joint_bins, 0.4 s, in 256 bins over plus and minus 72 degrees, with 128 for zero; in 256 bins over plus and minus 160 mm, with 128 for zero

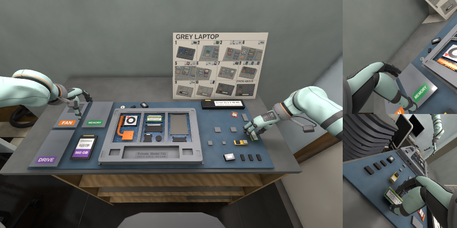R joints 35 67 -30 88 135 -91 -50, 455 -332 25, 0 1 -100, -1 100 1, 27, tips 13 19 105, 20 58 106, 5 59 106. L joints 95 89 -102 115 73 -49 76, 512 332 114, 0 0 -100, -100 2 0, 76, tips 13 5 105, 20 -84 105, 5 -84 105. Torso joints 245. Base. Head 0 43. Camera 139 0 526, 64 0 -77, 0 -100 0

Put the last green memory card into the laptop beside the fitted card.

129 131 128 144 119 143 149 38 128 128 128 128 128 128 128 128 128 128 128 128 128 128 128 128 241 128 128 128 128 128 128 128 128 128 128 128 128 128 128 128
